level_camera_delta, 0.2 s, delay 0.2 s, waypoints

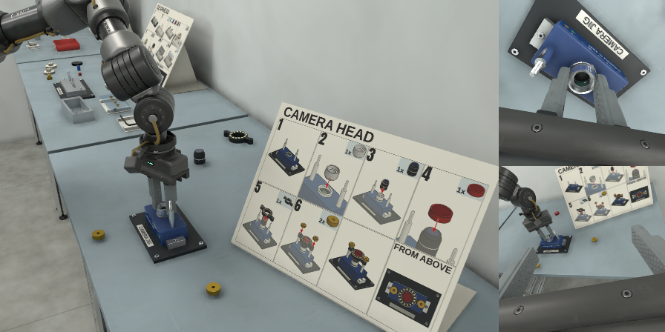R -317 241 428, 70 30 65, 67 6 -74, 110. L -174 527 857, 0 100 0, -80 0 59, 29. Camera 1414, 0 45 89, 100 0 0

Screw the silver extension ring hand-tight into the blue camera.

R500500500 L499500499500496500509
